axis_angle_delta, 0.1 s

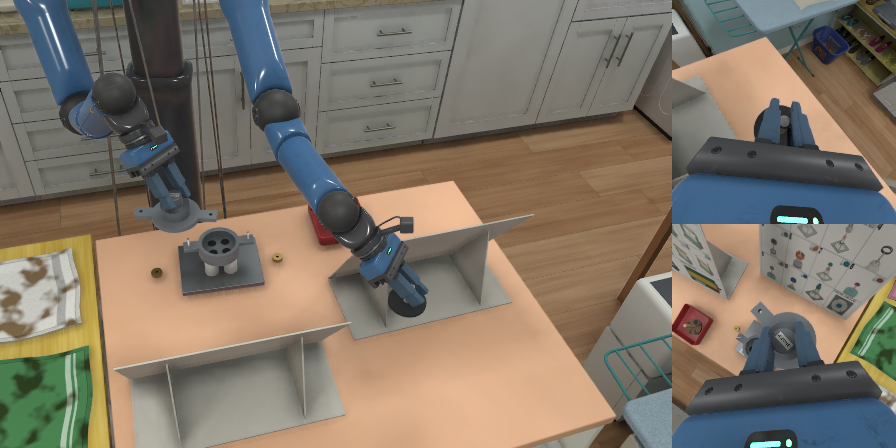R 534 105 1187, 36 44 -82, 78 -63 0, 31. L 735 563 1115, 38 69 -62, 87 -49 0, 16. Base. Camera 1489 264 2040, -71 12 -69, 10 99 8

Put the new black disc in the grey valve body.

right position: -0.1 0.0 0.1; rotation: 0.57 -0.81 -0.09 0.1; gripper: 0.0
left position: -1.6 -3.8 -0.1; rotation: 0.00 0.00 -1.00 3.5; gripper: 0.0
base: 0.0 0.0 0.0
